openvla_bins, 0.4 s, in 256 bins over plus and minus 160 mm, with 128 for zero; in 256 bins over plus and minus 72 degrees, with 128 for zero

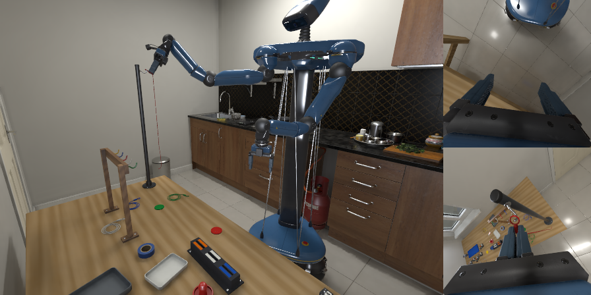R -393 -430 1265, -37 89 -27, -29 16 94, 7. L 201 107 1164, 0 96 28, 91 12 -41, 94. Base. Camera 633, 0 -96 -28

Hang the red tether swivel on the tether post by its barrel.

126 138 129 124 128 147 0 128 128 128 128 128 128 255 128 128 128
